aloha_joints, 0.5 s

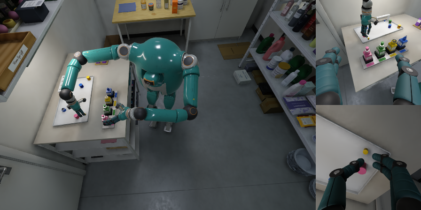R joints 64 83 -54 87 86 -84 -36, 488 -470 910, 4 -7 -100, 56 83 -4, 18, tips 0 -18 145, 12 17 147, -12 17 146. L joints 79 33 -48 92 -82 51 -123, 479 -147 1063, 0 -88 -47, -100 4 -7, 126, tips 0 75 145, 12 -74 147, -12 -74 147. Torso joints 467. Base. Camera 793 305 1874, -48 -21 -85, -32 95 -5
[1.372, 0.570, -0.829, 1.612, -1.426, 0.897, -2.143, 1.00, 0.000, 0.075, 0.145, 0.012, -0.074, 0.147, -0.012, -0.074, 0.147, 1.117, 1.445, -0.940, 1.525, 1.507, -1.461, -0.623, 0.14, 0.000, -0.018, 0.145, 0.012, 0.017, 0.147, -0.012, 0.017, 0.146, 0.467, 0.000, 0.000, 0.000]

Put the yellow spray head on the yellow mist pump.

[1.368, 0.568, -0.830, 1.608, -1.424, 0.896, -2.147, 1.00, 0.000, 0.074, 0.146, 0.012, -0.074, 0.147, -0.012, -0.074, 0.147, 1.064, 1.459, -0.920, 1.489, 1.599, -1.389, -0.117, 0.15, 0.000, -0.018, 0.145, 0.012, 0.017, 0.147, -0.012, 0.017, 0.147, 0.468, 0.000, 0.000, 0.000]
